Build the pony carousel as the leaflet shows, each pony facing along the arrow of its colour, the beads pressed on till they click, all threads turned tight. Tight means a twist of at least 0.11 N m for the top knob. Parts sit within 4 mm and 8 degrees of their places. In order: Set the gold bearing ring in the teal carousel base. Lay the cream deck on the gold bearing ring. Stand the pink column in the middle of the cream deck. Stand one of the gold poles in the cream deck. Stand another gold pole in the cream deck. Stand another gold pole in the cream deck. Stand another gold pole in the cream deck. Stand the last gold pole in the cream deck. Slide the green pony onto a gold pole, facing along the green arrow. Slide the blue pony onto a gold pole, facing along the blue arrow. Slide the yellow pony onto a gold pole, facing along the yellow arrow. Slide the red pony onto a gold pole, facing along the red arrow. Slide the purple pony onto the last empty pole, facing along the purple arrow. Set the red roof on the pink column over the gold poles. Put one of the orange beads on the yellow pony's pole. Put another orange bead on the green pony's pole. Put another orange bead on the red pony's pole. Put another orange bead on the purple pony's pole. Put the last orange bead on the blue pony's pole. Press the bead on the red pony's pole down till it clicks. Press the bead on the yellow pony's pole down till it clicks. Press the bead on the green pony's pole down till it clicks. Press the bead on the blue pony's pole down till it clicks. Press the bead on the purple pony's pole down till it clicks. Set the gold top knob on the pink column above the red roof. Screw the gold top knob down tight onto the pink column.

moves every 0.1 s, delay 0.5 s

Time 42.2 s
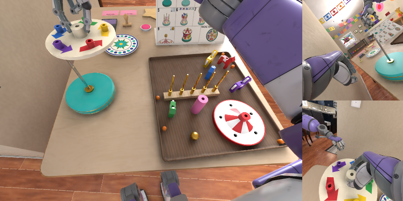C560 R446545330496593463400500510028t514525624i524568625m506568625r490543556e534524316 L384574298509587549485550415010t515466625i521440626m504441625r488440622e385525184 E482559

Rt504524493
hold
hold
R501502500502500500500
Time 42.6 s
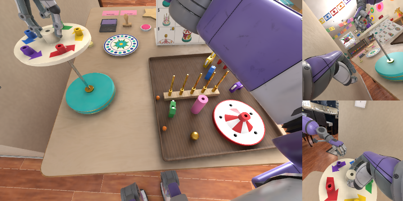C560 R434548326497593463400500507028t514525624i524568625m506568625r490543556e523524313 L384574298509587549485550415010t515466625i521440626m504441625r488440622e385525184 E482559

R501504499504500499500
R500507499
R500509500501500500500
R500511500
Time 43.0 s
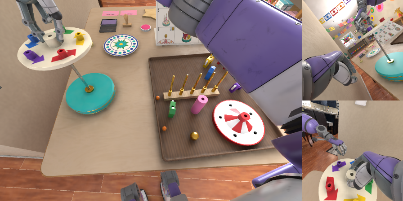C560 R434549326497593463400499507028t515525624i524568625m506568625r490543556e523524313 L384574298509587549485550415010t515466625i521440626m504441625r488440622e385525184 E482559

R500511500
R500513500
R500518500
R500527500
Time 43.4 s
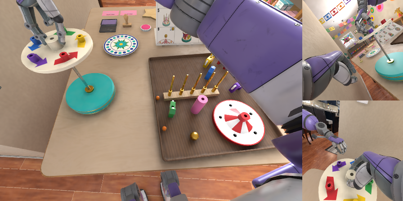C560 R434552326498594466400500507028t515525624i524568625m506568625r490543556e524526314 L384574298509587549485550415010t515466625i521440626m504441625r488440622e385525184 E482559

R500533500
R500537500e504518499
R500537500e503517499
R501538500e502519498
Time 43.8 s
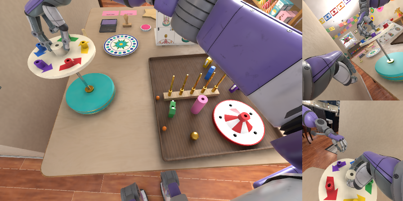C560 R434558326498594466400500507028t515525624i524568625m506568625r490543556e525529314 L384574298509587549485550415010t515466625i521440626m504441625r488440622e385525184 E482559

R500538500e501520496
R500537500e499520495
R500537500e498518495
R500533500
